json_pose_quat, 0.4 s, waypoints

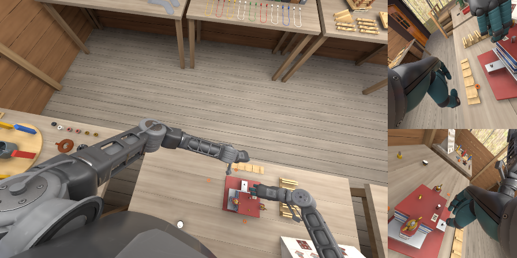R 294 -312 169, 1 5 -100, -24 97 5, 19, tips 15 30 125, 24 65 125, 6 63 125, -10 40 66. L 411 -165 157, 0 0 -100, -51 86 0, 18, tips 17 -24 107, 17 -70 108, 6 -43 74, -10 -40 66. Base. Camera 208 24 996, 30 15 -94, 44 -90 0
{"right": {"position": [0.294, -0.312, 0.169], "rotation": [0.009, -0.121, 0.992, 0.026], "gripper": 0.019, "thumb": [0.015, 0.030, 0.125], "index": [0.024, 0.065, 0.125], "middle": [0.006, 0.063, 0.125], "ring": [-0.010, 0.040, 0.066]}, "left": {"position": [0.411, -0.165, 0.157], "rotation": [0.000, 0.267, -0.964, -0.001], "gripper": 0.018, "thumb": [0.017, -0.024, 0.107], "index": [0.017, -0.070, 0.108], "middle": [0.006, -0.043, 0.074], "ring": [-0.010, -0.040, 0.066]}, "base": [0.000, 0.000, 0.000]}

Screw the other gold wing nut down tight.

{"right": {"position": [0.259, -0.354, 0.167], "rotation": [0.002, -0.358, 0.934, 0.011], "gripper": 0.017, "thumb": [0.015, 0.031, 0.125], "index": [0.024, 0.063, 0.125], "middle": [0.006, 0.062, 0.125], "ring": [-0.010, 0.040, 0.067]}, "left": {"thumb": [0.018, -0.024, 0.107]}}
